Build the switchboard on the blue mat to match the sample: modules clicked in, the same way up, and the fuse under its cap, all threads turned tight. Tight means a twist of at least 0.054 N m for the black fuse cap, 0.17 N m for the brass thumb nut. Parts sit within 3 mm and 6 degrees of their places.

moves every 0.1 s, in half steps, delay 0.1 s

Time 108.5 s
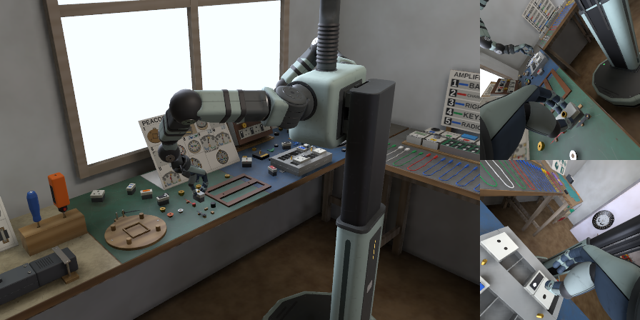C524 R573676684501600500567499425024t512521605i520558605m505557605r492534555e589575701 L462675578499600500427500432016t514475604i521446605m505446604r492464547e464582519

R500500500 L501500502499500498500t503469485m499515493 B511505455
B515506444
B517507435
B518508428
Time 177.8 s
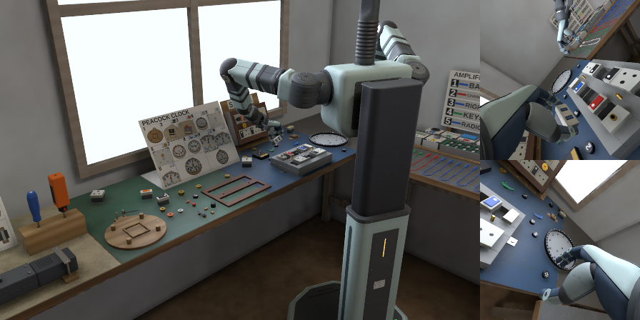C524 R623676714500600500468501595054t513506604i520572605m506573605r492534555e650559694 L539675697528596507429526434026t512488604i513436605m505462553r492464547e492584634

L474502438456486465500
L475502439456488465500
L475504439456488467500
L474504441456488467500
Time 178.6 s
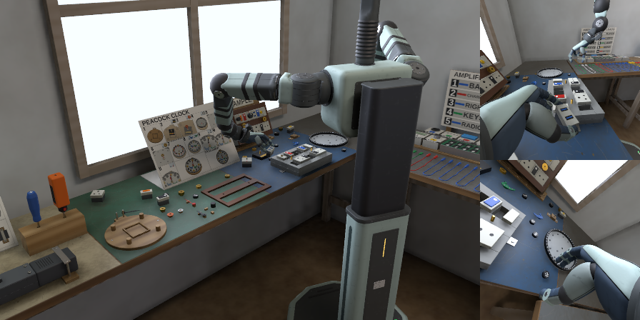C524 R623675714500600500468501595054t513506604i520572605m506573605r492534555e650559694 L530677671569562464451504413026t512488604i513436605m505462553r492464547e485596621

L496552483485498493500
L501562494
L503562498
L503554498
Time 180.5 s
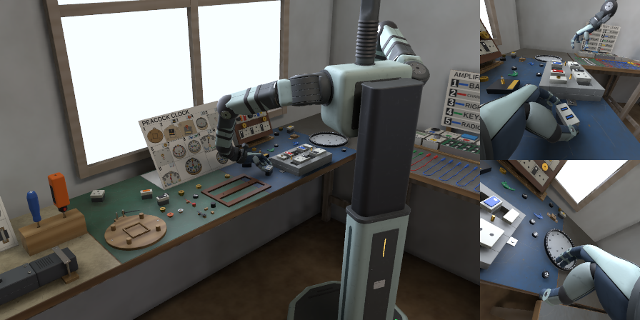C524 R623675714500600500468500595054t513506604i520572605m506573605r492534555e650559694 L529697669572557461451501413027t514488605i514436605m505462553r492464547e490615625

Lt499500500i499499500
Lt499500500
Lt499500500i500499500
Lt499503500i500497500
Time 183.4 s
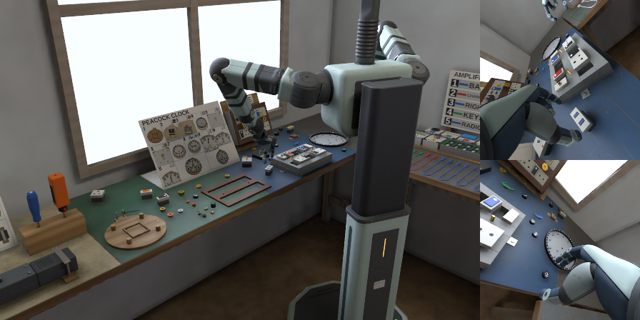C524 R623676714500600500468501595054t513506604i520572605m506573605r492534555e650559694 L529685669500600500451500413039t513496605i513425605m505464562r492467555e486580620

hold
L504500499
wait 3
Li500499500
Lt500504500i502496500m500499509
Lt500509500i504491500m499488529
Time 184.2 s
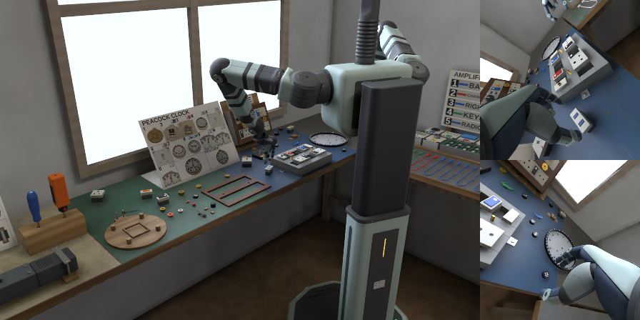C524 R623676714500600500468501595054t513506604i520572605m506573605r492534555e650559694 L530685669500600500451500413040t513497605i513424605m505464565r492467555e486580620

Lt500512499i505490500m499469539
Lt500511499i505490499m500452531
Lm501463514
Lm501477502
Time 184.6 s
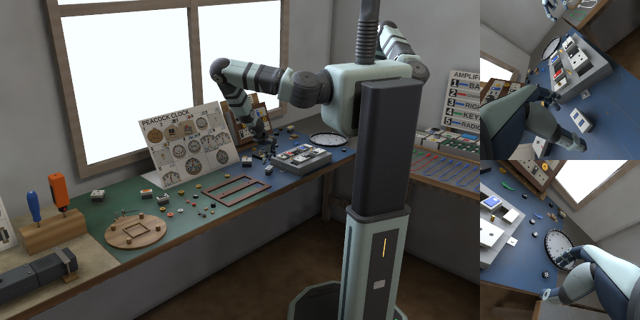C524 R623676714500600500468501595054t513506604i520572605m506573605r492534555e650559694 L530685669500600500451500413080t513510603i519412605m504421606r492467555e486580620

Lm501489500
hold
Lm500497500
hold
L499490506t500492502i500504501m500503500
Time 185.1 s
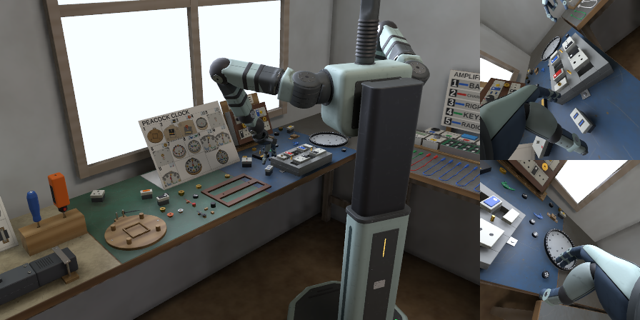C524 R623676714500600500468501595054t513506604i520572605m506573605r492534555e650559694 L530685669500600500451500413080t513511603i519412605m505410606r492467555e486580620

L494478516500498500500t500489502i500507501m500507500
L492468527500496500500t500492501i501509500m500510500
L492464530500492500500t500496500i501506499m500511500
L497480514500490500500t500498499i500504498m500504499
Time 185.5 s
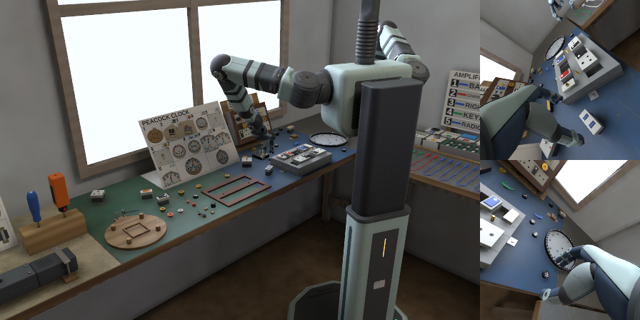C524 R623676714500600500468501595054t513506604i520572605m506573605r492534555e650559694 L528679674500600500454500411066t513501605i520423606m505421606r492467555e487575621

L506516484500490500500t500497500i500499499m500504500
L512538465t500496500i500501500m500503500
L512542465500496500500t500495500i500503500
L507530475t500499500i500501500m500501500e494530499
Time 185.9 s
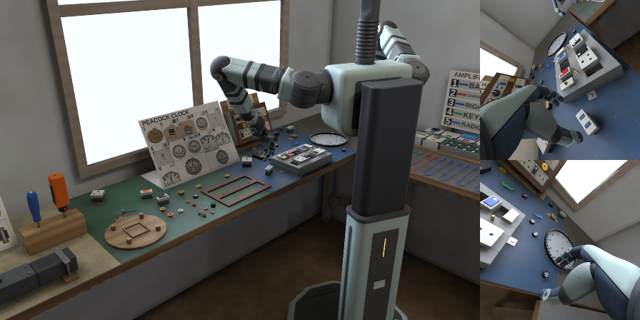C524 R623675714500600500468501595054t513506604i520572605m506573605r492534555e650559694 L529685669500600500459500409059t513497605i520425605m505425605r492467555e486580621

Lt500497500i500501500m500502500e495520493
Lt499500500m501500500
hold
Lt500501500m500499500
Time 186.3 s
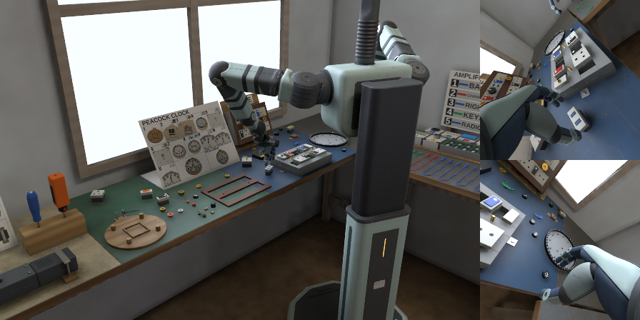C524 R623675714500600500468501595054t513506604i520572605m506573605r492534555e650559694 L530687668500600500459500409057t512496605i520426605m506425605r492467555e485583619

L502502499
L503510498
L503520498
L502530499
L502532499
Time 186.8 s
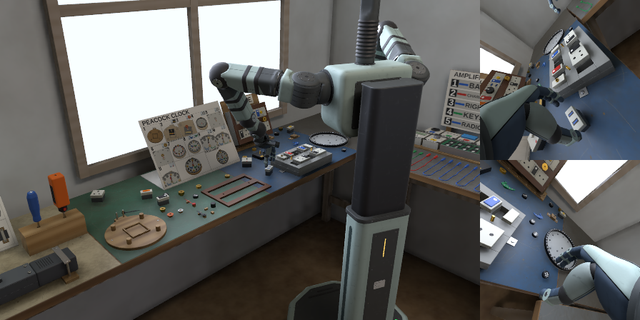C524 R623676714500600500468501595054t513506604i520572605m506573605r492534555e650559694 L530690668500600500459500409058t513496605i520426605m505425605r492467555e486586622

L503526498
L503514498501498502500
hold
L502500499
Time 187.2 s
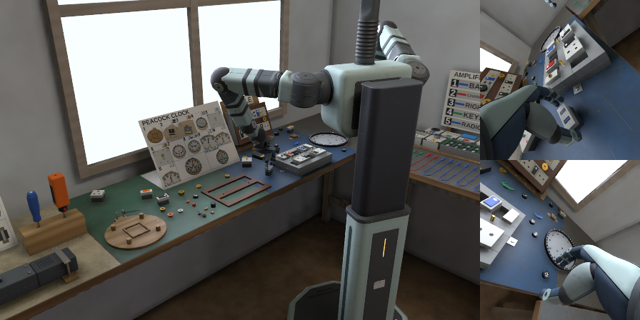C524 R623676714500600500468501595054t513506604i520572605m506573605r492534555e650559694 L530695668500600500460500408058t513496605i520426605m505425605r492467555e486589623

hold
Lt500497500i500503500m500503500
Lt500493500i500506500m500507500
Lt500490500i500509500m500510500
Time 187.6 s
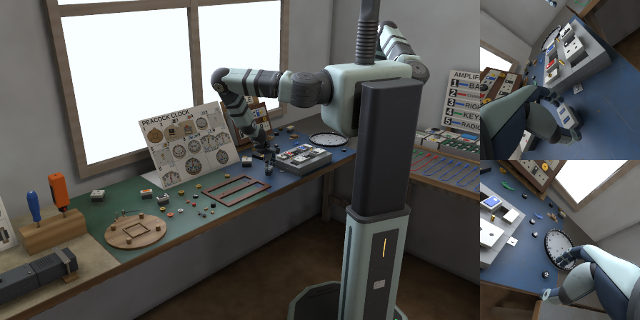C524 R623676714500600500468501595054t513506604i520572605m506573605r492534555e650559694 L530695668500600500460500408052t513493605i520429605m505428605r492467555e486589623

Lt500498500i500501500m500501500
Lt501486498i500507499m500506498r500499498
Lt500501500i500503500m500501500r500499500
Lt499500500i500501500m500501500
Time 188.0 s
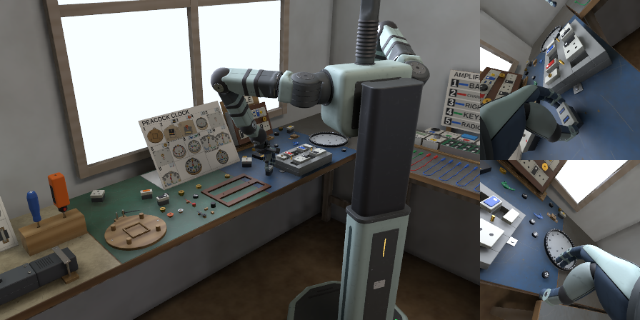C524 R623676714500600500468501595054t513506604i520572605m506573605r492534555e650559694 L530695668500600500460500408042t513487604i520433605m505433605r492466554e486589623

Lt500486498i499507499m500507499r500500499
Lt502471493i499513498m500513497r500500498
Lt504464489i499517497m499517495
L502490499t504466489r500500498
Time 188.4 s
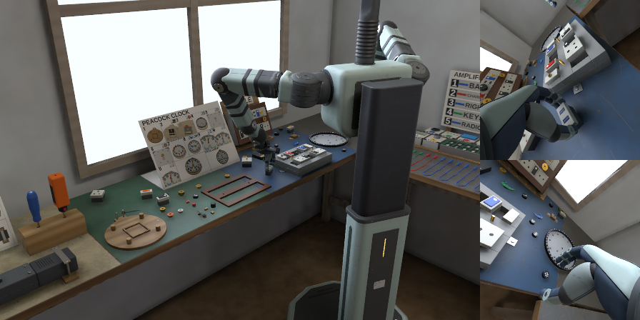C524 R623676714500600500468501595054t513506604i520572605m506573605r492534555e650559694 L530695668500600500460500408039t513486604i520434605m505434605r492466553e486589623

L502478499t504465488i498519496m499519494r500500498
L502454499t503467489m500518495r500500498
L501428497t503470491i498517497m500516496r500500498
L502420496t502474493i499514498m500513497r500500498
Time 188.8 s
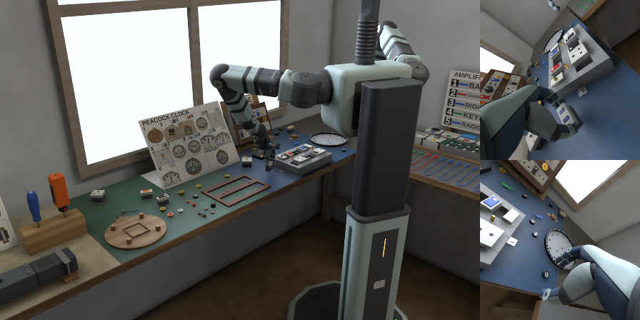C524 R623676714500600500468501595054t513506604i520572605m506573605r492534555e650559694 L530686668500600500460500408039t513486605i520435605m505434605r492466551e485582619

L503434498t501479495i499511498m500511497r500500498
L502460499t501484497i500509499m500509498r500500498
Lt501487498i500508499m500507499r500499498
L502496499t501488498i500507499m500506499
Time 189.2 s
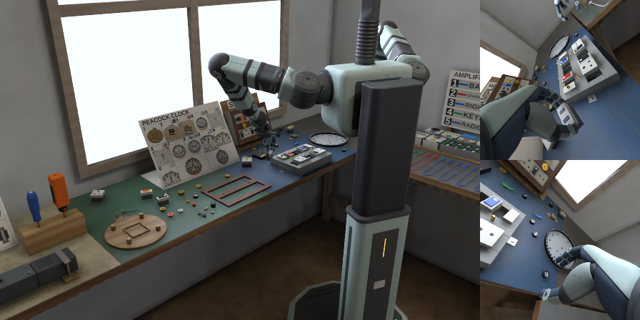C524 R623675714500600500468501595054t513506604i520572605m506573605r492534555e650559694 L530677668500600500460500408040t513487605i520434606m505434605r492465548e485575615

Lt501485497m500507498r500499499
Lt501479495i499510498m499510497
R512498499 L507490503t502471492i498514497m499514496
R528498505 L515474511t503468490i498516496m499516495
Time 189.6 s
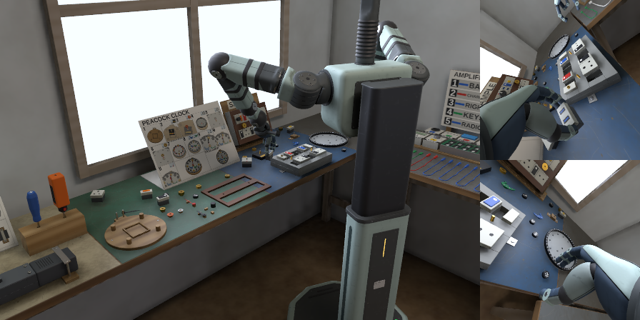C524 R624675714500600500468501595054t513506604i520572605m506573605r492534555e651559694 L530676668500600500460500408039t513487604i520435605m505434605r492464548e485574615

R552500515501502502500 L531452527t503467490i498517497
R579500526 L548428545t503468490i499516497
R584500527 L564422561498498501500t503470491i499515497m500515496r500499499
R565500521 L575436570498492501500t502473493i499514498m500513497e569440579
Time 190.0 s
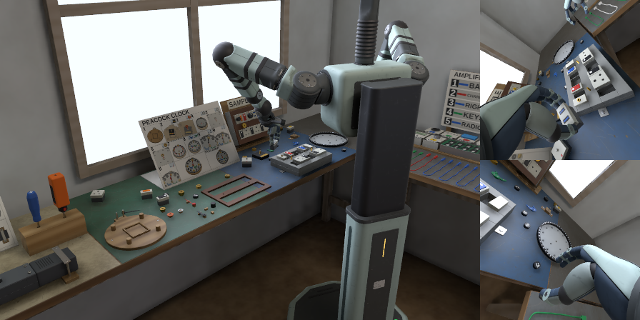C524 R637676718500600500469500595054t513506604i520572605m506573605r492534555e666560693 L539663677500600500460500408039t513486604i520435605m505434605r492464547e493562624

R540500512 L574460573498474501500t502477494i499512498m500511497e584458593
R515498504 L567486565498452501500t501480495i499511498m500510497e602474605
L560506558500434500500t501483497i499509499m500508498e624488609
L553526549501426502500t501484497e630516607
